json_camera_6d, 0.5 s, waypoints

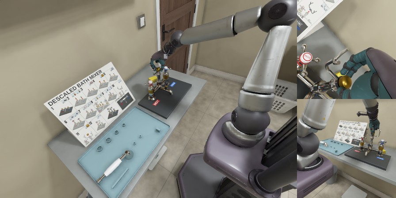R 61 -188 859, 13 59 80, -89 -29 36, 24, tips 14 27 124, 24 66 125, 6 68 126, -10 40 59, -21 40 54. Base. Camera 1504, -9 -70 -71
{"arm": {"position": [0.061, -0.188, 0.859], "rotation": [-0.445, 0.750, -0.489, -0.887, -0.292, 0.358], "gripper": 0.024, "thumb": [0.014, 0.027, 0.124], "index": [0.024, 0.066, 0.125], "middle": [0.006, 0.068, 0.126], "ring": [-0.010, 0.040, 0.059], "little": [-0.021, 0.040, 0.054]}, "base": [0.000, 0.000, 0.000]}

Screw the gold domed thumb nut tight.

{"arm": {"position": [0.063, -0.194, 0.860], "rotation": [0.164, 0.780, -0.604, -0.986, 0.137, -0.091], "gripper": 0.021, "thumb": [0.015, 0.027, 0.124], "index": [0.024, 0.060, 0.126], "middle": [0.006, 0.066, 0.125], "ring": [-0.010, 0.041, 0.066], "little": [-0.021, 0.039, 0.060]}, "base": [0.000, 0.000, 0.000]}
